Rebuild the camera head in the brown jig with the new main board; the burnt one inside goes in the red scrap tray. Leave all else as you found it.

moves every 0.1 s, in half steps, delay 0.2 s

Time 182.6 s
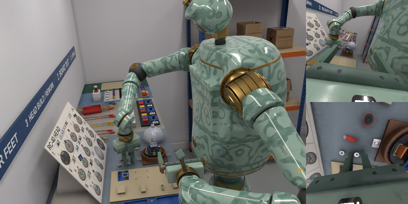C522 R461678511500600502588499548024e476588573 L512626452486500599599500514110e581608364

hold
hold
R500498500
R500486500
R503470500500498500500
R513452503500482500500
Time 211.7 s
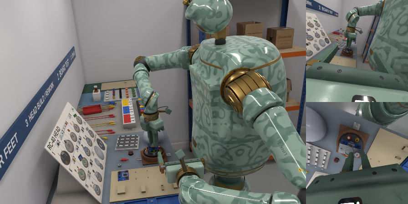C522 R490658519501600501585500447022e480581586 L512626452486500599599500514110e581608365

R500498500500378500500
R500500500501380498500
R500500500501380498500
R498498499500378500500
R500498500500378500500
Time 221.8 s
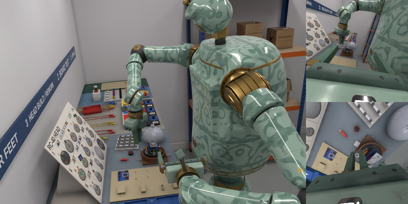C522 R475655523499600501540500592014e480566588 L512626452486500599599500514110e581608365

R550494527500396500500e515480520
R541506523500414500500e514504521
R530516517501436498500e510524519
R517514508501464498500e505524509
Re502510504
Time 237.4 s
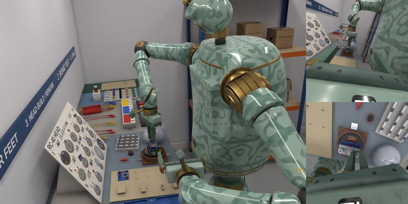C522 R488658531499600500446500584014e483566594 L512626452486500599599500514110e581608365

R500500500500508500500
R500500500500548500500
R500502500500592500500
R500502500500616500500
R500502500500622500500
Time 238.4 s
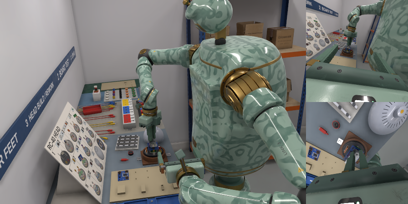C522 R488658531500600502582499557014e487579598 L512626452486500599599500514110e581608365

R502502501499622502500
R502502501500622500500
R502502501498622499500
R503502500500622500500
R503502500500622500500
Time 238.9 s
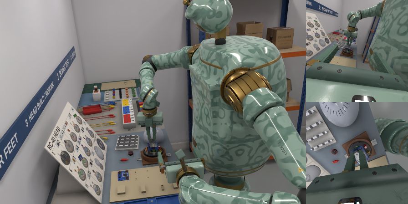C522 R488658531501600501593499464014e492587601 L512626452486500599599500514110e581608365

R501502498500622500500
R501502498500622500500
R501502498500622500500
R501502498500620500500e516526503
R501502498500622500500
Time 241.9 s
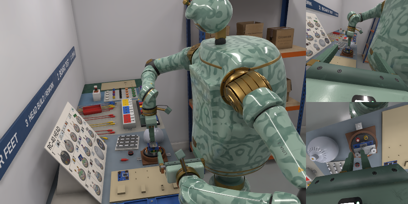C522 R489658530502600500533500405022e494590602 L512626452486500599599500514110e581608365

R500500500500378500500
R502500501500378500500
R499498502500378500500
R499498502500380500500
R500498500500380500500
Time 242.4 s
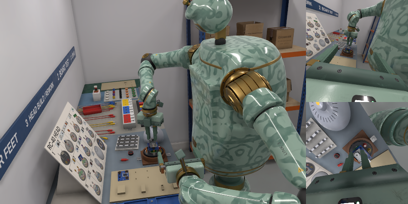C522 R488658531501600502599499485022e489582599 L512626452486500599599500514110e581608365

R500500500500378500500e483460486
R500500500500378500500
R500498500500378500500
R501498498500378500500
R500500500500380500500
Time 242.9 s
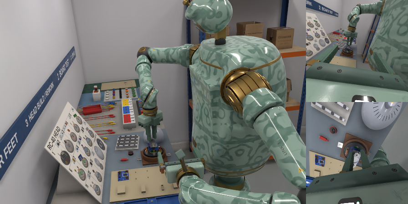C522 R488658531499600501559500581022e485572596 L512626452486500599599500514110e581608364

R500500500501378498500
R500498500502378501500e493478487
R501498498502386501500e498496499
R501500498500428500500
R500500500500472500500
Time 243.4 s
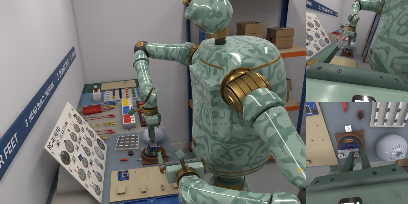C522 R488658531498600500457499590022e483566593 L512626452486500599599500514110e581608365

hold
R500500500500500500500
hold
hold
R502498501500500500488
hold
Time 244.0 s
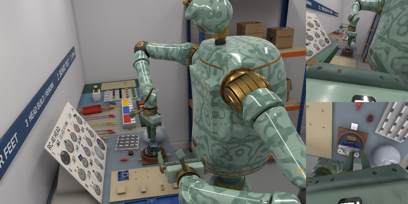C522 R488658531499600500446499584022e483566593 L512626452486500599599500514110e581608364

hold
hold
R500500500500508500500
R500500500500548500500
R500502500500594500500
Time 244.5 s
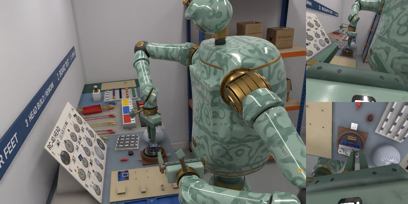C522 R488658531499600500447499585014e483566593 L512626452486500599599500514110e581608364

R502502501500618500500
R502502501500622500500
R502502501498622499500
R502502501498620499500
R502502501500622500500
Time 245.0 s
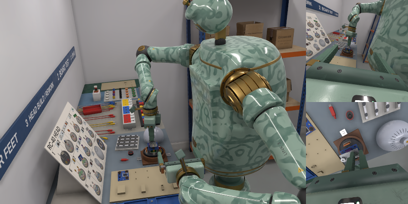C522 R488658531499600502530499595014e486575597 L512626452486500599599500514110e581608364

R502502501500622500500
R502502501500622500500
R502502501500622500500
R500502500500622500500
R501502498500622500500
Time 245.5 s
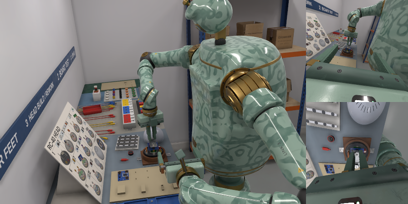C522 R488658531501600502598499517014e490584600 L512626452486500599599500514110e581608364

R501502498500622500500
R501502498500622500500
R501502498500622500500
R501502498500622500500
R501502498500622500500
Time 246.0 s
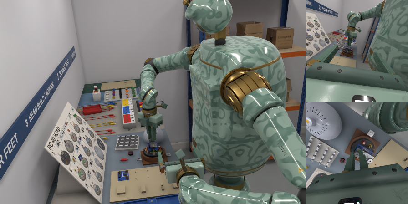C522 R488658530502600501561499421014e494592602 L512626452486500599599500514110e581608364

R501502498500622500500
R500502500500620500500
R500502500500622500500
R501502498500622500500
R501502498500622500500e511518499
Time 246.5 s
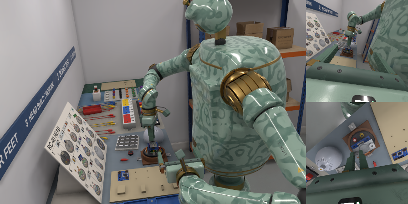C522 R488658530502600499458500409014e499601603 L512626452486500599599500514110e581608364

R501500498500622500500e506506499
R501500498500614500500e503504500
R501500498500574500500
hold
hold
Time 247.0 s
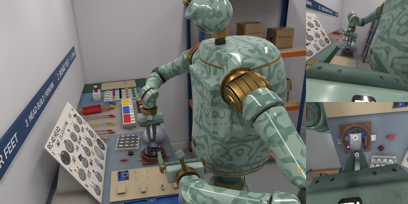C522 R488658530501600499400500491014e501604602 L512626452486500599599500514110e581608364

hold
R500500500500500500510
R500500500500500500508
hold
hold
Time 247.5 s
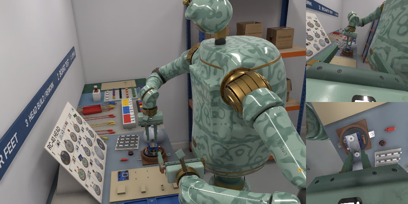C522 R488658530500600499400500496023e501604602 L512626452486500599599500514110e581608364

R503498500500474500500
R503496500500428500500
R500496500500392500500
R500498500500380500500
R500500500500378500500
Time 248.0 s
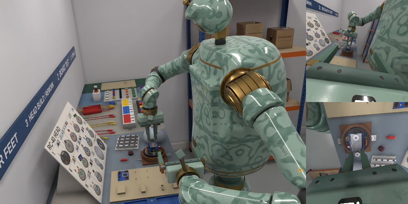C522 R489658530501600499411500454022e499600602 L512626452486500599599500514110e581608364

R502500501500378500500
R502498501500378500500
R500498503500378500500
R499498502500378500500
R500500500500378500500
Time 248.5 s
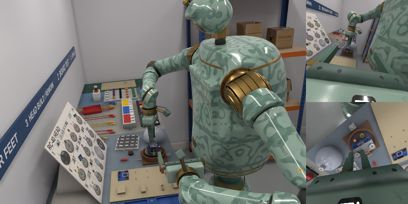C522 R489658530502600500500500400022e495593602 L512626452486500599599500514110e581608364

R502500501500380500500e481464492
R502500501500378500500
R500498500501378498500
R500498500501378498500
R499498502498380499500
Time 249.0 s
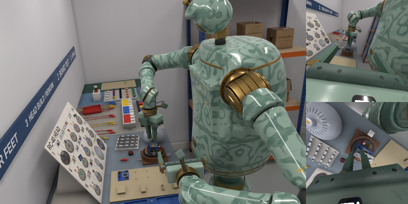C522 R489658531501600502589500454022e490584600 L512626452486500599599500514110e581608364

R500500500498378499500
R500500500500378500500
R500498500500378500500
R500498500500378500500
R500500500500378500500e484458482
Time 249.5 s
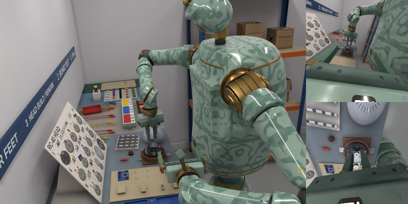C522 R488658531500600502582499558022e487576598 L512626452486500599599500514110e581608364

R500500500500378500500
R498498499500380500500
R500498497500380500500e490472484
R501498498502378501500e493482489
R502500501502404501500e498494496
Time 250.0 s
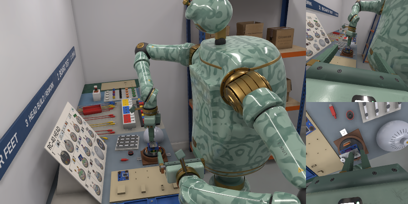C522 R488658531499600500487500599022e483566593 L512626452486500599599500514110e581608364

R500500500500452500500
R500500500501486498500
hold
hold
R502498501500502500478
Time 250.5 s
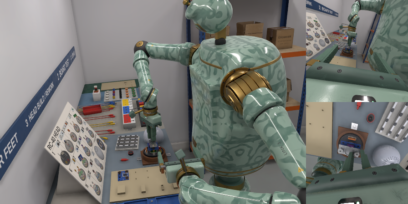C522 R488658531499600500446499584022e483565592 L512626452486500599599500514110e581608365

hold
R500500500
hold
R500500500500526500500
R500502500499572502500
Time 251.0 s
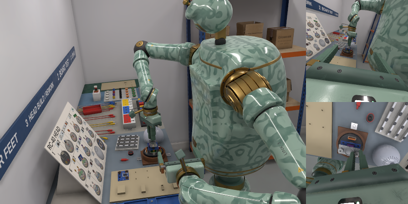C522 R488658531499600500446499584013e483565593 L512626452486500599599500514110e581608365

R500502500499608502500
R502504501500620500500
R502504501498622499500
R502504501498622499500
R502504501500624500500
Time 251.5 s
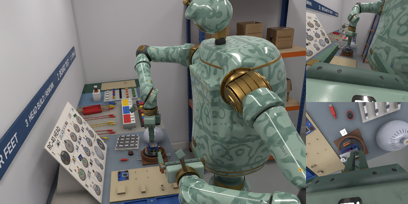C522 R488658531499600501529499596013e486573597 L512626452486500599599500514110e581608365

R502504501500624500500
R502504501500622500500
R502504501500622500500
R502504501500622500500
R502504501500622500500
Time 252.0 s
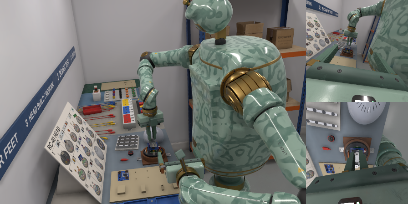C522 R488658531501600502598499518013e489583600 L512626452486500599599500514110e581608364

R502504501500624500500
R502504501500624500500
R503504500500622500500
R503504500500622500500
R503504500500622500500
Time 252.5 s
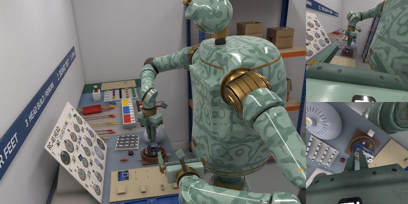C522 R488658530502600501561500421013e494591602 L512626452486500599599500514110e581608364

R501504498500622500500
R501504498500616500500
R500504500500608500500e514524501
R500504500500596500500
R500504500500582500500
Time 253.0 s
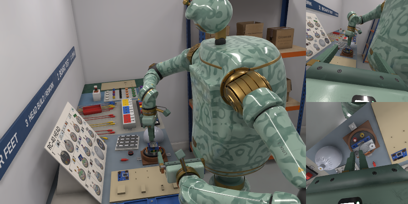C522 R488658530502600499463500407013e498598602 L512626452486500599599500514110e581608365

R501504498500568500500
R501504498500554500500
R501504498500538500500
hold
R500504497500506500500
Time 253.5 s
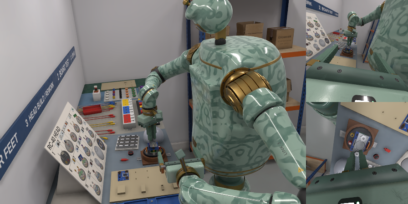C522 R488658530501600499419500441013e501602602 L512626452486500599599500514110e581608364

R500500500500498500500
hold
hold
hold
hold
